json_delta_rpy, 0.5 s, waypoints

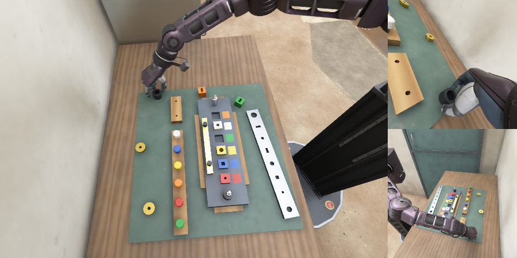R 584 -452 28, 0 0 -100, 99 12 0, 23, tips 12 14 105, 12 64 106, 6 36 63, -8 34 55, -18 33 50. Base. Camera 630 17 599, -16 -43 -89, -91 41 -3

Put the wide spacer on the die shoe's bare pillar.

{"arm": {"position": {"x": 0.1, "y": 0.2, "z": 0.0}, "grip": 0.01, "thumb": {"thumb_x": 0.1, "thumb_y": 7.9, "thumb_z": 0.0}, "index": {"index_x": 0.4, "index_y": -11.2, "index_z": -0.8}, "middle": {"middle_x": 0.0, "middle_y": 0.1, "middle_z": 0.2}, "ring": {"ring_x": 0.0, "ring_y": 0.0, "ring_z": 0.1}, "little": {"little_x": 0.1, "little_y": 0.0, "little_z": 0.1}}, "base": {"forward": -0.1, "left": -0.1, "turn_left": 0.0}}
